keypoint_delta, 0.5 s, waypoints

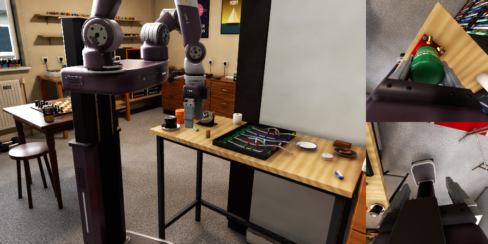R 39 269 866, 0 100 0, -34 0 -94, 94. L 86 407 1616, 0 100 0, 97 0 -23, 69. Base. Camera 486, 0 31 95, 100 -1 0

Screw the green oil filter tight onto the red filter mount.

R499500499501500501501500501 L499499499524500491477500510 B500500500
